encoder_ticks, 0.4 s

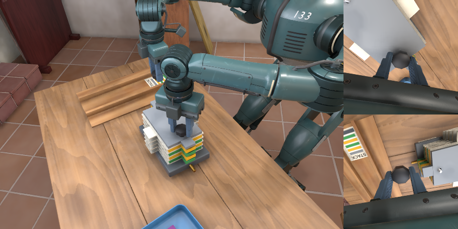R joints 101 26 -86 81 -83 100 -121, 514 -115 161, 1 -1 -100, 5 100 -1, 35. L joints 101 20 -93 68 -81 94 -97, 557 111 131, 0 0 -100, -58 81 0, 35. Torso joints 245. Base. Camera 800 568 671, -32 -66 -68, -87 48 -7
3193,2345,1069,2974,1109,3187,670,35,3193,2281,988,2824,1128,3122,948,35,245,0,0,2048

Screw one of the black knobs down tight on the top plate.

3193,2345,1069,2974,1109,3187,670,0,3177,2277,1017,2823,1104,3137,354,0,245,0,0,2048
